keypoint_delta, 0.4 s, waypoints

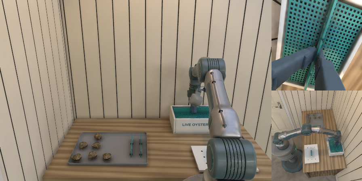R 356 642 1345, 2 100 3, -2 3 -100, 3. Base. Camera 755, -1 35 94, 100 2 0

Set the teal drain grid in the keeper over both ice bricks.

R504538505494501488494499497 B500500500
